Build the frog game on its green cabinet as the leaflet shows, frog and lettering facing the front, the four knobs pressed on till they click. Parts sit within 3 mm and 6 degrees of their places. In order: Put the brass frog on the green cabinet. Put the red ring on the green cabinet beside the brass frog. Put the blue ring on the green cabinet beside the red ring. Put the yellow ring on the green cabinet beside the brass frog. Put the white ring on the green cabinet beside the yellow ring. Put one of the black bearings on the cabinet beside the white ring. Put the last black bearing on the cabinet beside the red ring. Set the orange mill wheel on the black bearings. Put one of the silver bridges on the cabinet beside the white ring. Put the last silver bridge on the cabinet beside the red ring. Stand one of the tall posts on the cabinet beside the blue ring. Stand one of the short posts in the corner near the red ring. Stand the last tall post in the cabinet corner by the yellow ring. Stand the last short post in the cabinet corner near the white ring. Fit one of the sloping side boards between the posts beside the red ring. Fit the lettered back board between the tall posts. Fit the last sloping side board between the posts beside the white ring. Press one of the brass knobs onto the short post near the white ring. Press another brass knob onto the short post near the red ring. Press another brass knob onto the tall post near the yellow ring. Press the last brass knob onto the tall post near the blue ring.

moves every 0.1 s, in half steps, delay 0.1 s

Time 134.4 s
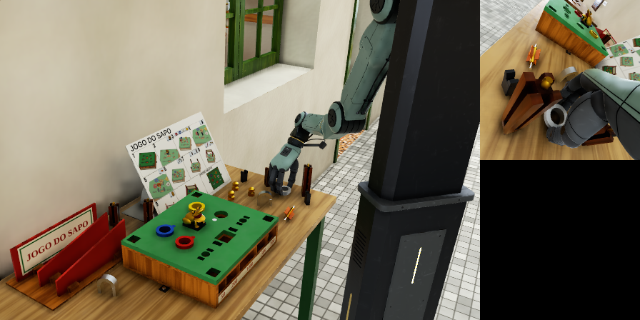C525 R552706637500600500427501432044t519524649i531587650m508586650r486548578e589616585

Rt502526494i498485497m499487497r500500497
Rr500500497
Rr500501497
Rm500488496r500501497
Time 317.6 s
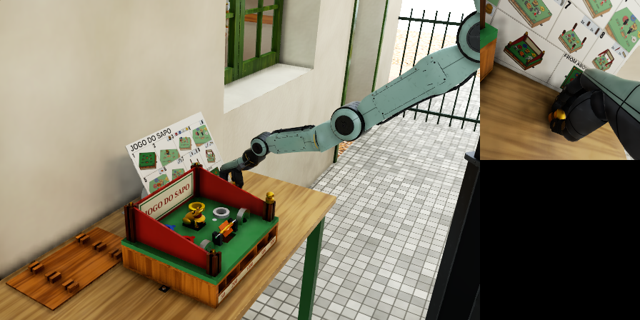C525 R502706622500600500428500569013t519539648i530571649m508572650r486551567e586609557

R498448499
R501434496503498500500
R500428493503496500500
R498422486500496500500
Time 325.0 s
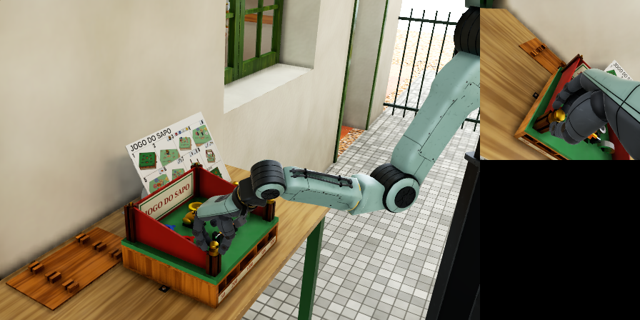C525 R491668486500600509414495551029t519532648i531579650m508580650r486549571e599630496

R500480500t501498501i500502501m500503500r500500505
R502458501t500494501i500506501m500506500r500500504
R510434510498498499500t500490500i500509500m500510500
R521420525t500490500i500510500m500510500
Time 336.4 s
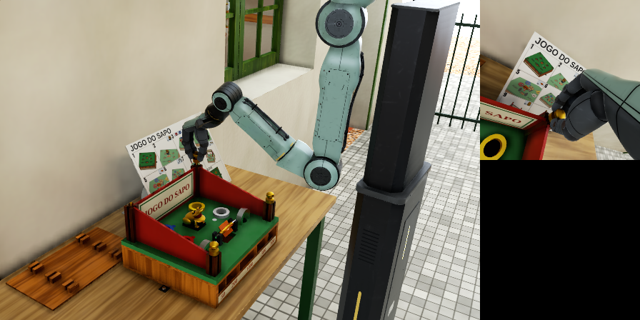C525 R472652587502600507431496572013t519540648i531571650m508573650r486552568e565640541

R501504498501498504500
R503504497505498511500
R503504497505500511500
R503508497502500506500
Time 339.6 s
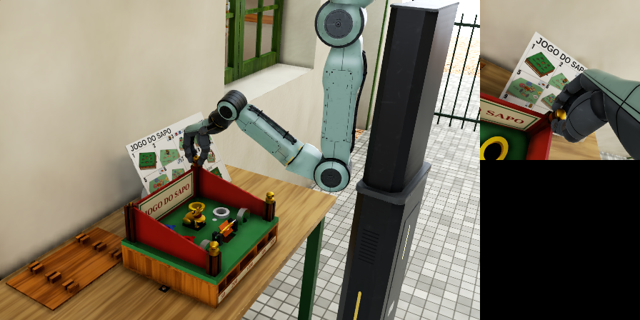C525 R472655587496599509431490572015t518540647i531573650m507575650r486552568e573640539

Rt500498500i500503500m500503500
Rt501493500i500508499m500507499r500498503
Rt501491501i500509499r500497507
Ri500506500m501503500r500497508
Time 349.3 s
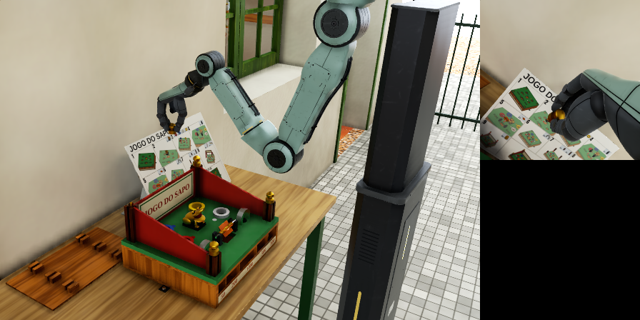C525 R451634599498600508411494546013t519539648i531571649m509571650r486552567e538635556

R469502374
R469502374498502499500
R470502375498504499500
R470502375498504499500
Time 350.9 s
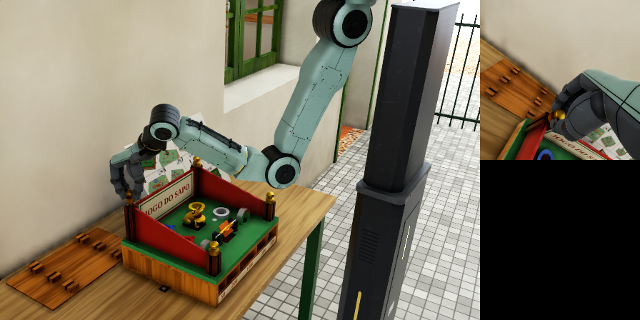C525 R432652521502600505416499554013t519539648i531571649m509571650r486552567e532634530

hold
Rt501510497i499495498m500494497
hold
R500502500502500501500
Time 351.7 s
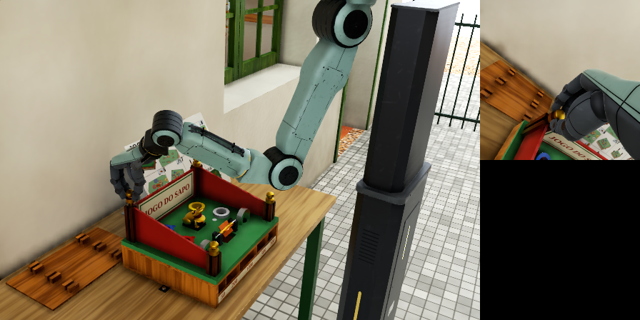C525 R432652520498599513416492554013t519539648i531571649m508571650r486552567e533634529

R501502502
hold
hold
hold
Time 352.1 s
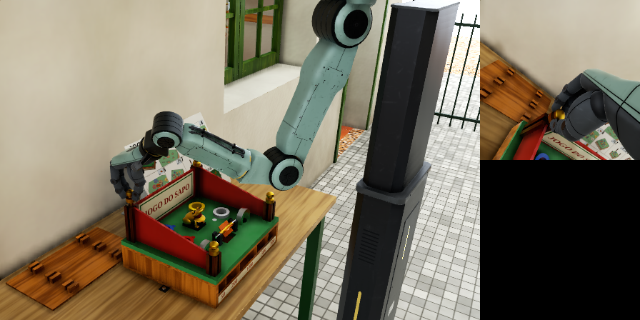C525 R432652521498599514416491554013t519539648i531571649m508571650r486552567e534634529

R502502499
hold
hold
hold
R500502500499500498500
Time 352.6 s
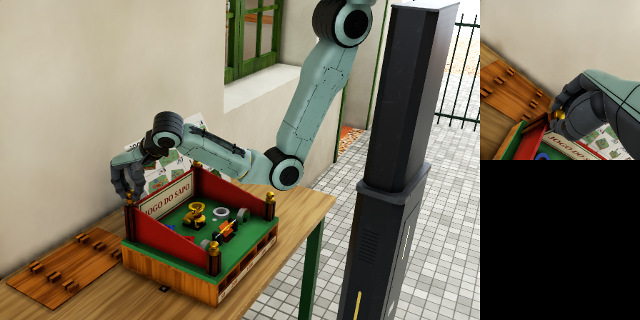C525 R433652521498599514416491554013t519539648i531571649m508571650r486552567e534634529

hold
R498506501499502498500
R500510500
R500512500500500500500
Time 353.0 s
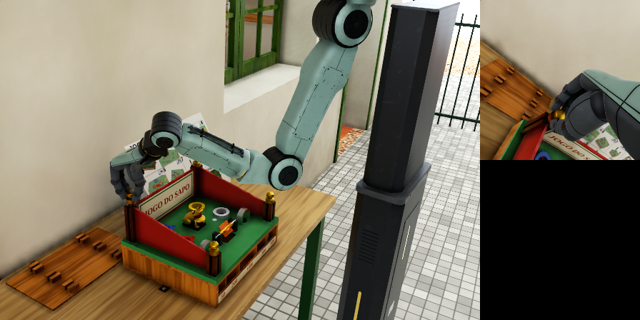C525 R433652521500599513417493555013t519539648i531571649m508571650r486552567e533634528

R500514500
R500514500
R500512500
R500508500
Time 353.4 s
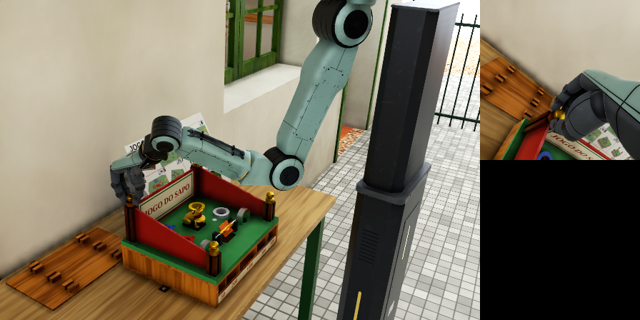C525 R433655521500599514417492555013t519539648i531571649m508571650r486552567e534635529

hold
Rt500512496m500493497
R500506500t501514496i499494498
Rt501516495i499493498m499492496
R500510500t502524491i498489496m499488494
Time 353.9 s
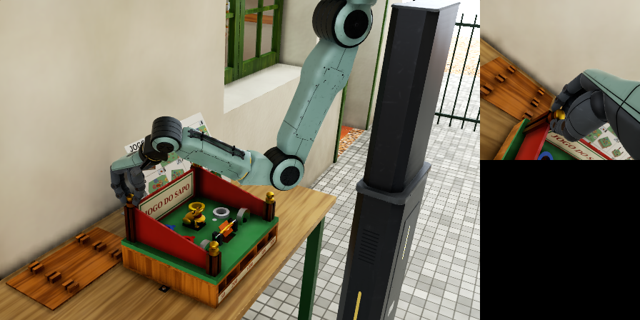C525 R433655521500599513417492555013t519539648i531571649m508571650r486552567e534635529

R500516500t502526491i498488496m499487494
R501520502m499486494
R502526501
R500530500
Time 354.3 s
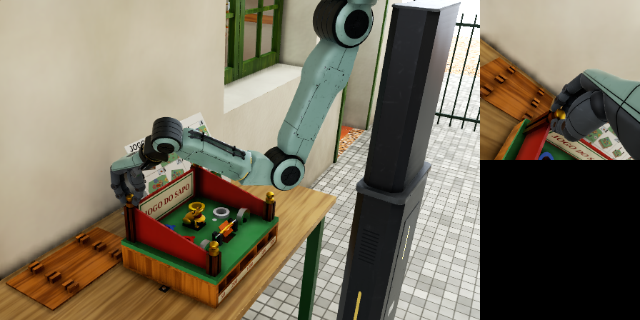C525 R432655521499599513417492555012t519540648i531570649m508571649r486552567e534635529

R500534500t504526491i497488496
R501534502
hold
hold
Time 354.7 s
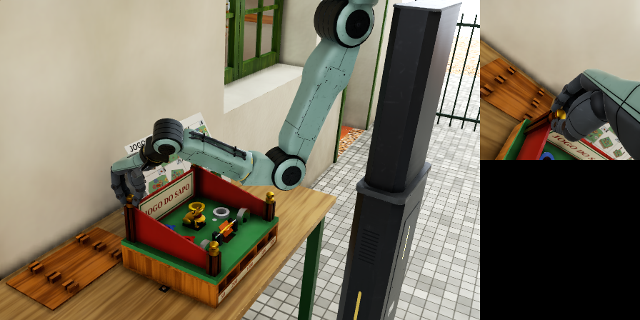C525 R432656520498599513417491555011t518540648i530570649m507571650r486552567e535635529

R501532502t504524491m500487494
R502516501t502512496i499494498m500494497
R502502501t500499500i500500501m500499500
R499498502i500501500m500501500
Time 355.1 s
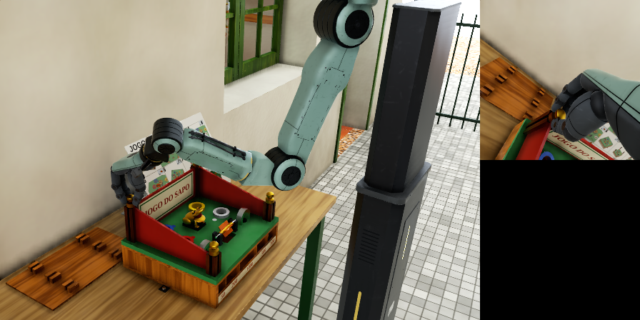C525 R433656520499599513417492555012t518540648i530570649m507572650r486552567e535635529

hold
R502500501t500501500i500501500m500501500
Rt500499500i500502500m500501500
Rt500495500i500506500m500506500r500499501
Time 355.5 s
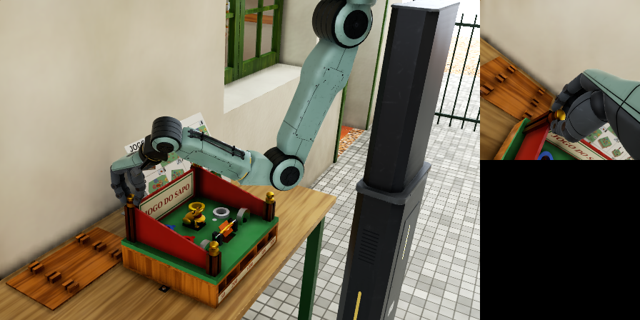C525 R433655521500599513417492555016t518538648i531572650m507574650r486552567e534635529

Rt501492500i500510499m501509499r500498506
Ri500508500r500497508
R498502501t502497501m501503500r500497508
Ri500501501r500499506
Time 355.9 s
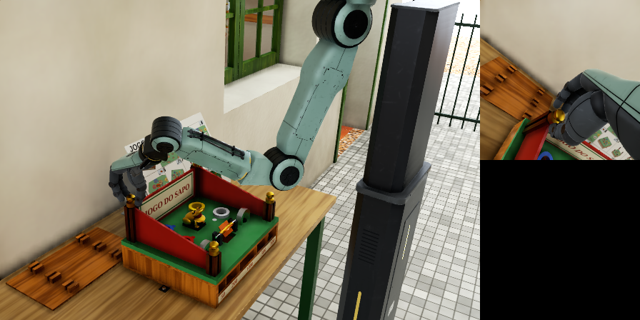C525 R432655521500599514417492555032t518530648i530581649m508582649r487549574e534635529

Rr500500504
Rt500501500i500499500r500500503
hold
R500492500t500497500i500503500m500503500
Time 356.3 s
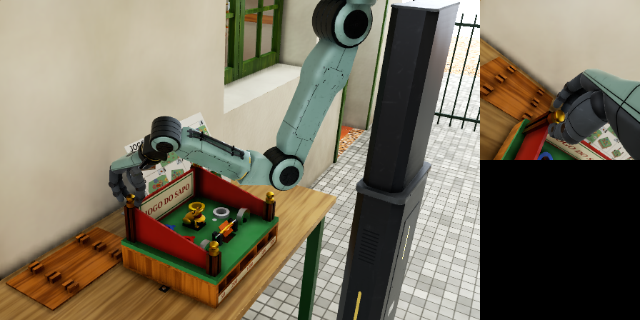C525 R432655521500599514417492555032t519531649i530581650m508581650r487548579e534635529

R502474499t500494500i500507500m500507500
R500452500t500490500i500510500m500510500
R500432500t500489500i500511500m500511500
R499416504t500488500i500511500m500511500
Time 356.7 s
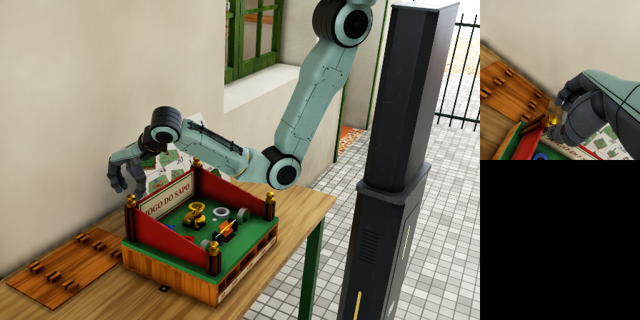C525 R432649521500599513417492554043t519525649i531587650m508588650r487548579e532634528

R496404509t500490500i500510500m500510500
R491402521m500506500
R483412538
R479438551
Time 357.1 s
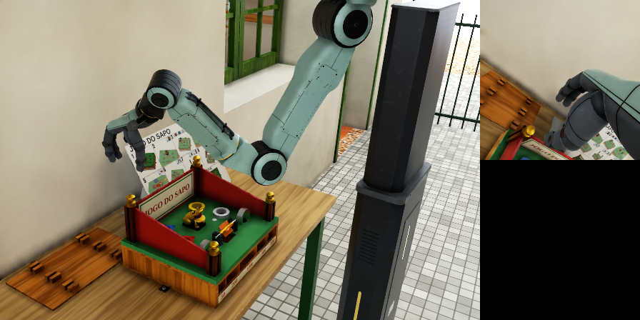C525 R431626524499599513417492555069t519513649i531600650m508600650r487548579e522629525

R477472560
R480494555
R486502539
R491502521
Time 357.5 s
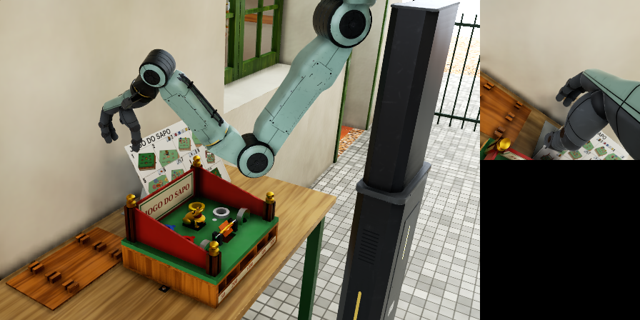C525 R426619536500599513416493555069t519512649i531601650m508600650r487548579e514626529

hold
R500502500
hold
hold
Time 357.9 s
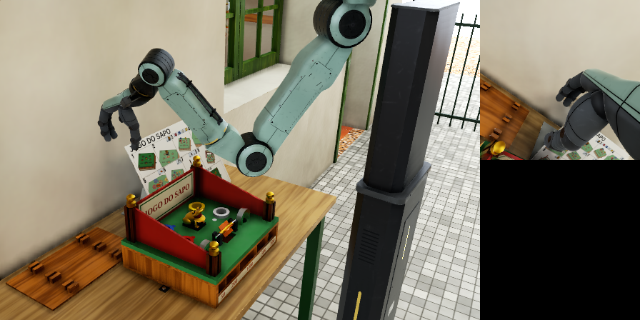C525 R426619538500599513417492555069t519512649i531601650m508600650r487548579e514625530

hold
hold
hold
hold
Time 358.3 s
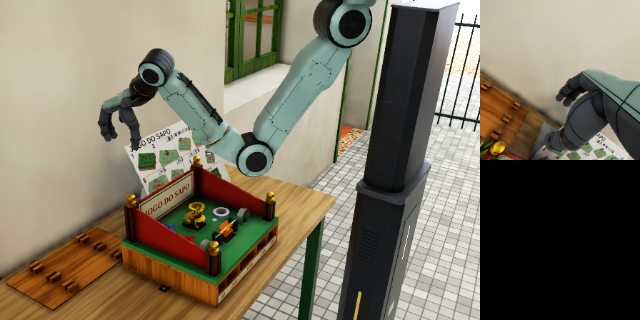C525 R426619538500599514417492555069t519512649i531601650m508600650r487548579e514625530

hold
hold
hold
hold
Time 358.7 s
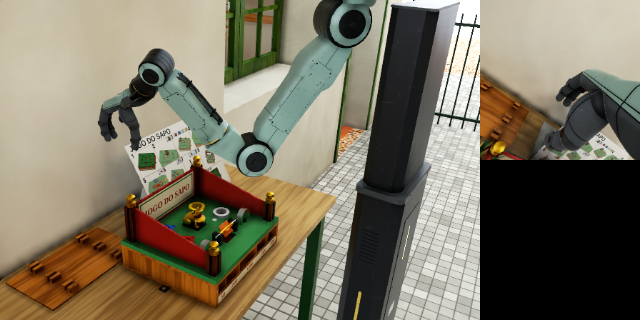C525 R426619538500599514417492555069t519512649i531601650m508600650r487548579e514625530

done
